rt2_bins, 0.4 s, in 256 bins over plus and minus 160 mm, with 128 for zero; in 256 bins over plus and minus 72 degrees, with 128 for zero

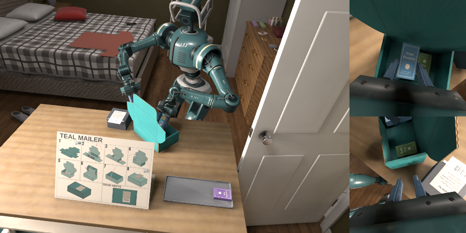R 468 78 124, -5 53 -85, 99 10 0, 28. L 440 306 112, 46 5 -89, 11 -99 0, 45. Base. Camera 1018 1156 973, -49 -62 -61, -81 58 7

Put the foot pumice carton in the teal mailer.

0 128 128 128 128 128 128 189 127 127 116 128 128 128 153 128 128 128
